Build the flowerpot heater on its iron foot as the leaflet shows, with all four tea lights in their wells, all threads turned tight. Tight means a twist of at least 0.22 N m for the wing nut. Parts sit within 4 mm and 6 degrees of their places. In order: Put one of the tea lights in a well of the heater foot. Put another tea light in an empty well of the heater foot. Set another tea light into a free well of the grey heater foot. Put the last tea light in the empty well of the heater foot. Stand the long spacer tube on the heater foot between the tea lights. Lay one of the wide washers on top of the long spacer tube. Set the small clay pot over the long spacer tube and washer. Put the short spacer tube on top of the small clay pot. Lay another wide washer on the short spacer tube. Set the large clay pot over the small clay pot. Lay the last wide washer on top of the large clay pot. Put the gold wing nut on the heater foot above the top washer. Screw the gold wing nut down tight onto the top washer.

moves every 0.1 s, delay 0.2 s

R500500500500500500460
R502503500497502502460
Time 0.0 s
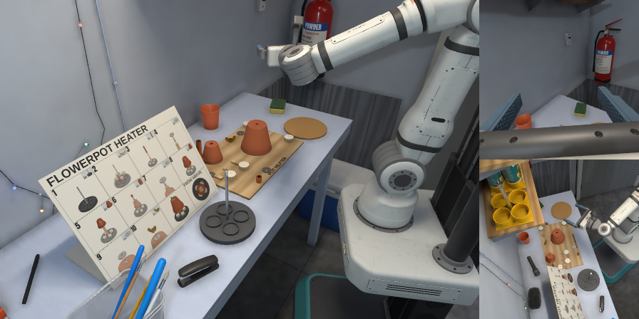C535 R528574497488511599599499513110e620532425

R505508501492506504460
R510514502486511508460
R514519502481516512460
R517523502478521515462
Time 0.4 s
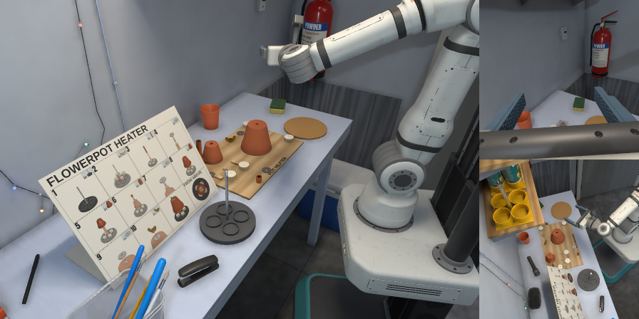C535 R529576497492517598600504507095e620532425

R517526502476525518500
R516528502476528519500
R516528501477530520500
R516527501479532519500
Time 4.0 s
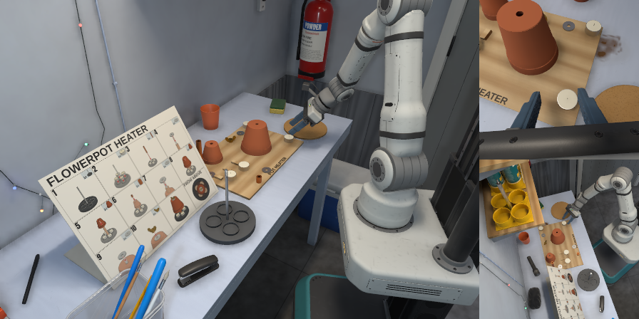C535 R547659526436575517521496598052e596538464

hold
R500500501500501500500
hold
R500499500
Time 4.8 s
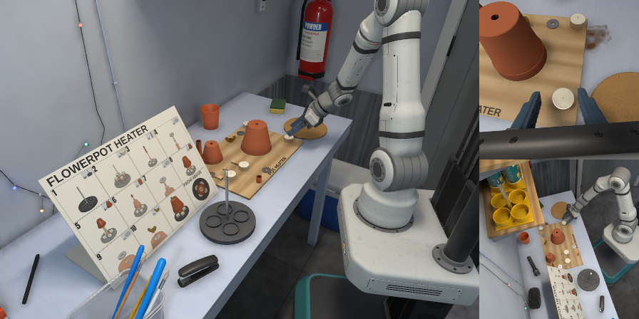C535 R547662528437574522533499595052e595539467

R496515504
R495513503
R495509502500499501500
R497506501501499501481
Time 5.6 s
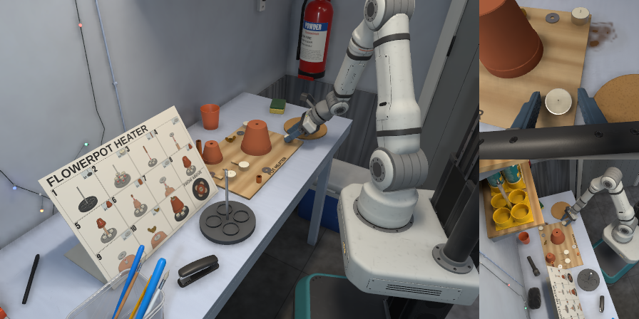C535 R545670531434572522529498596052e593544477

R500500500500500499500
hold
R500500500
hold
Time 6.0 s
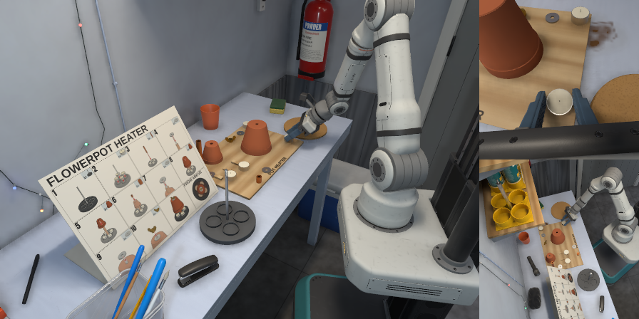C535 R545670531434572521529498596037e593544477

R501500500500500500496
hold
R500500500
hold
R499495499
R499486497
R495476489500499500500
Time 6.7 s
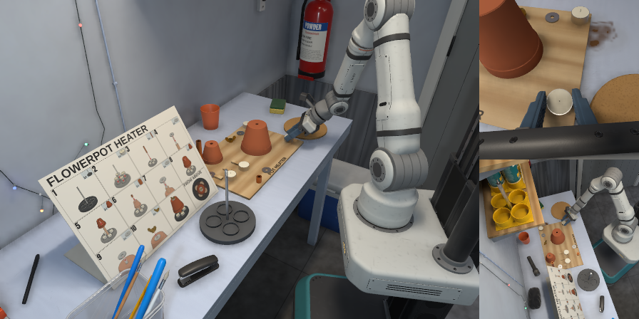C535 R545670531434572521529498596036e593544477

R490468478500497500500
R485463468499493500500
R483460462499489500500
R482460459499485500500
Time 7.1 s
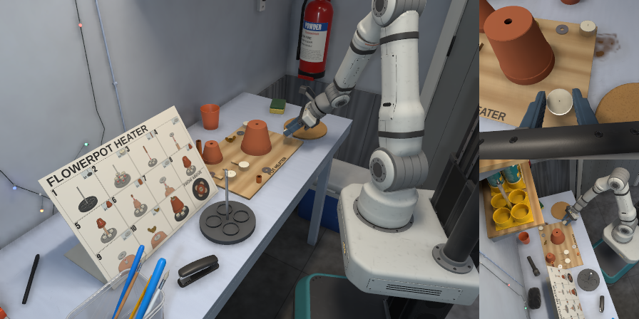C535 R542659525434572520526498596037e594539467

R481461457500482500506
R479465455500481500500
R477470453499480500500
R475476450499480500500
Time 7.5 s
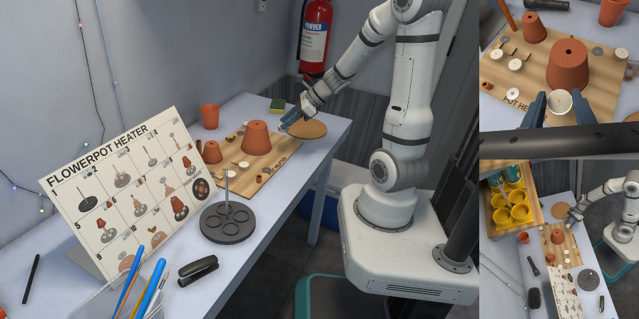C535 R535643508432573505505498600036e597533447

R473481449499480500500
R471488448500481501500
R470494448500481501500
R470499447499481501500
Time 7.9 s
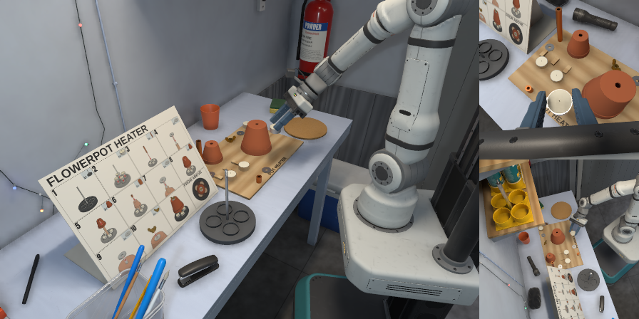C535 R525634487433573487478498598036e600531434

R470501447499480500500
R471505448499481500500
R472508450500481501500
R475512451500482501500
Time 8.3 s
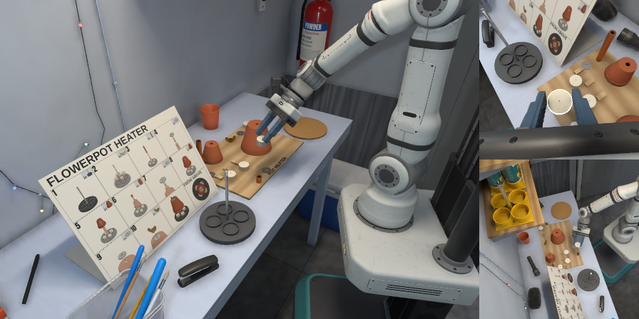C535 R514634465439573469454498589036e600531432

R478515453499482501500
R482520455499483500500
R485524458499484500500
R488527461500485500500
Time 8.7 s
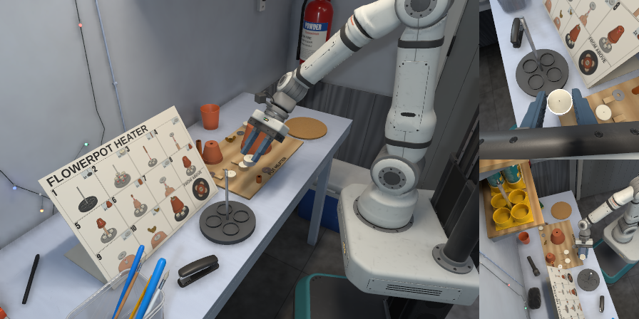C535 R505639445448573455433498574036e593532435

R490530464500487501500
R493531468500490501500
R495532471499494500500
R496528476499497500500
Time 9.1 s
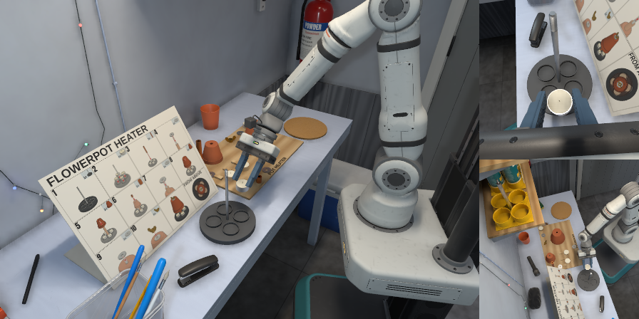C535 R500650430458573446420498560036e581534438

R497522482
R498513490
R500506496
hold
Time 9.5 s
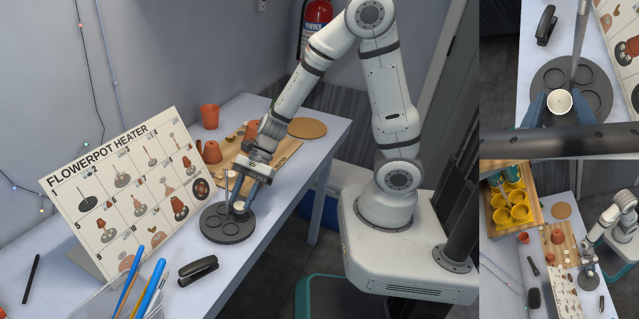C535 R499661421460573444417498556036e569538440

hold
hold
R501503501
R503508501501500499500
R503511501
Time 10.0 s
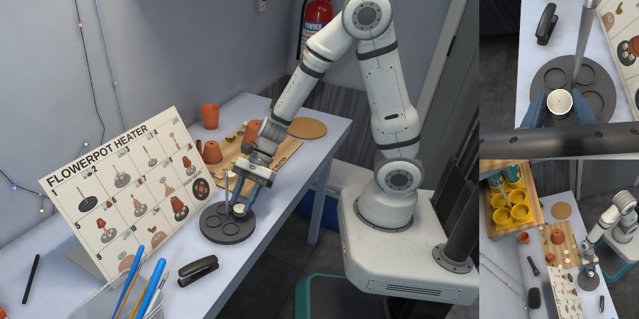C535 R499662420460572444417498556036e567538440

R501510500500500499500
R500507501
R500504501500500500510
R500502500500500500507
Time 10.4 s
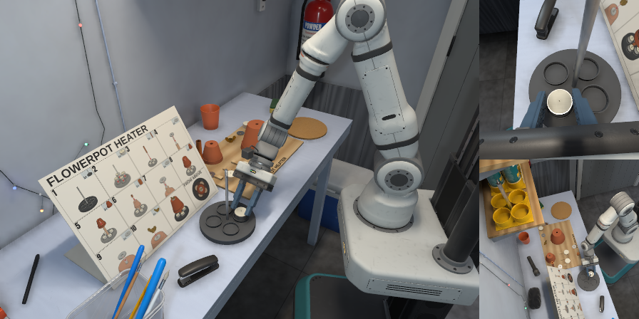C535 R500666420461573444417499556036e564540441

hold
hold
hold
hold
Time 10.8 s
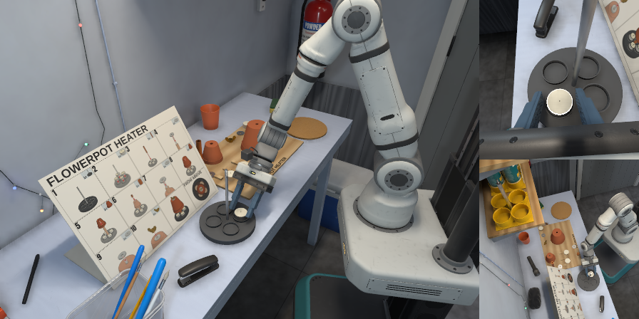C535 R499667421461573444418499557043e563540441

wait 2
R503494506
R505487514
R501483527501504500500
R494485539501509499508
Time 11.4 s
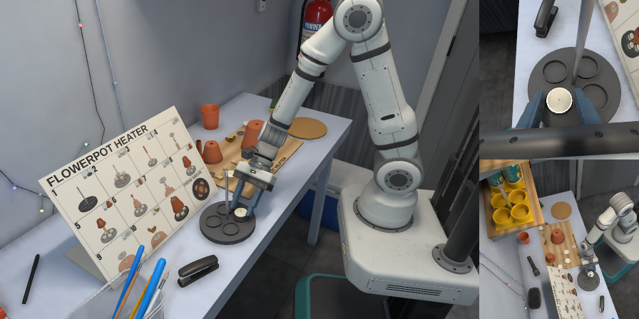C535 R500665422461573444417499556043e564540441

R489489547501518498500
R489493551502524498500
R491495552502528498500
R493496553502529498500
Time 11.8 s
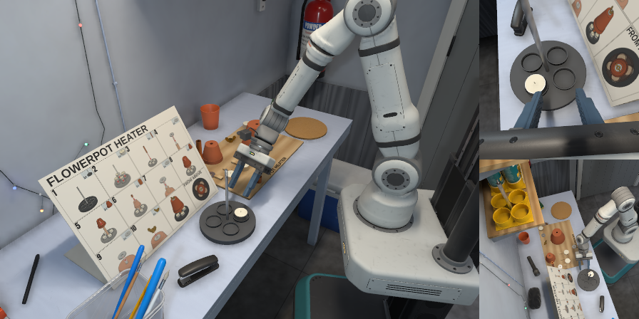C535 R497660438453575452428500570051e570538444

R494497553501529497500
R495497553501528497500
R498497553501529497500
R503499552501528497500
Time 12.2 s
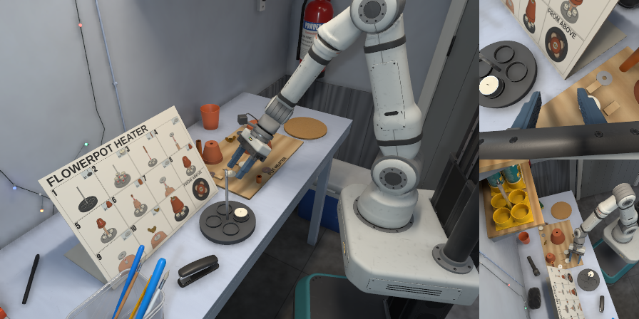C535 R494658460442577475461500592051e574537446

R515504543501527497500
R526509534501524498500
R528510520501516498500
R523508510500508499500
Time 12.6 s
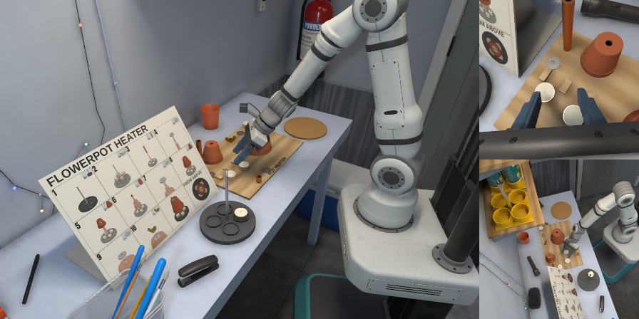C535 R497659479439580498498501600051e577537448

R513505504
hold
hold
hold
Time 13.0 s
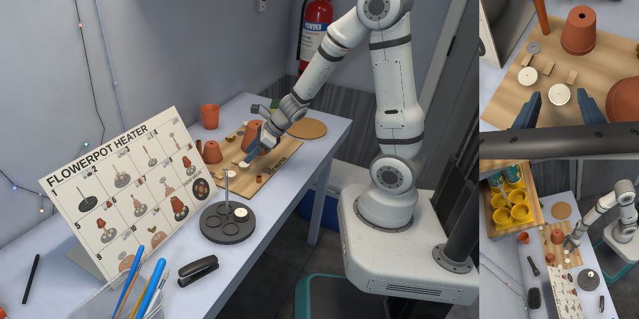C535 R505661483440580505509501600051e579536449

R498505500
R495510500
R492515500
R492515501
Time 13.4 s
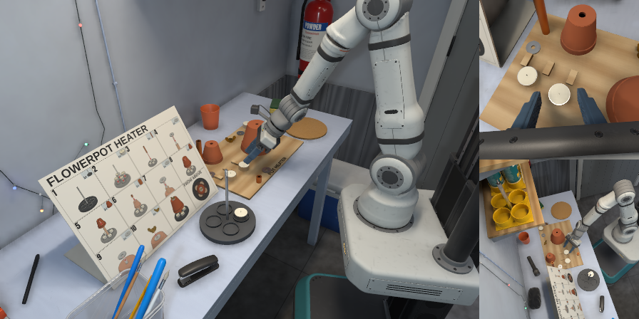C535 R504663483440580505509500600051e579536449

R493514501
R494512500
R495508500
R497504500501500501482
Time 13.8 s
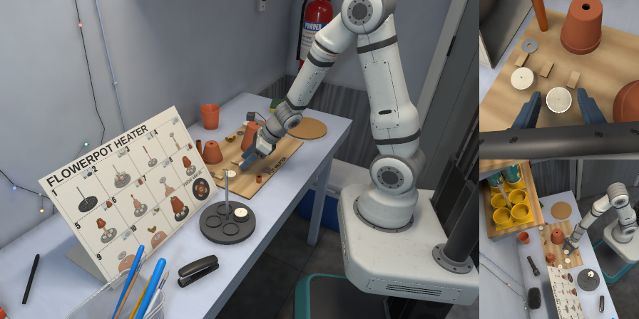C535 R501669484440580505509500600051e572539453

R499501501500500500500
R501500500500500499500
hold
hold
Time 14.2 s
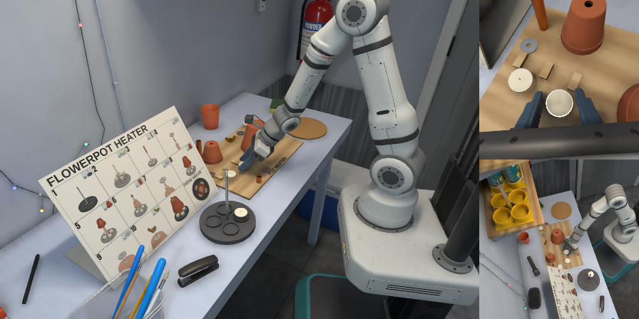C535 R500670484440580505509500600041e570541455

hold
R500500500500500500496
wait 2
R499491498
R498483495500499500500
R496476484500494500500
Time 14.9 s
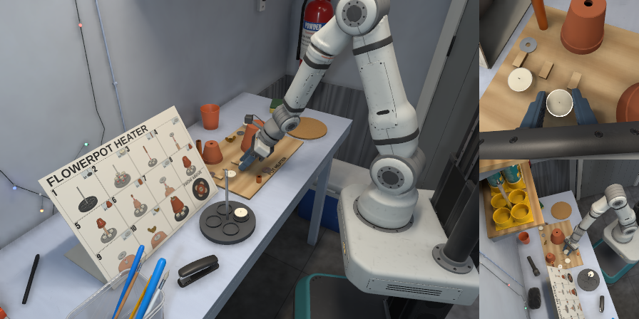C535 R500670484441580505509500600036e570541455

R492476472500488500500
R489476463500480500500
R489478460500474500500
R489483459499471500500
